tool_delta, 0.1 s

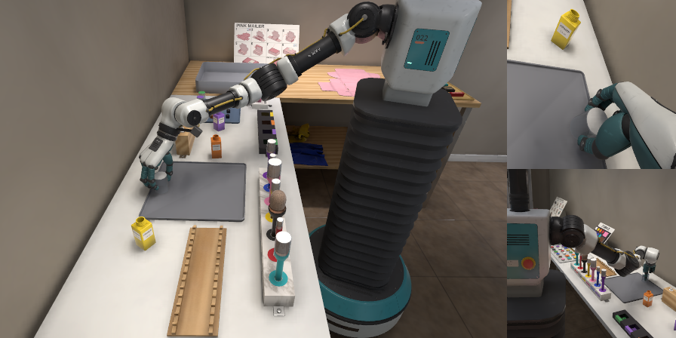R -266 580 754, 0 100 0, -60 0 -80, 36, tips 15 21 124, 24 72 125, 6 72 125, -10 40 62, -21 39 56. Base. Camera 620, 2 57 82, 100 -3 0

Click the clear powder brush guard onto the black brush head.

R509501476500500500485t501514498i499491498m500493498r500500497l500500498 B500500500
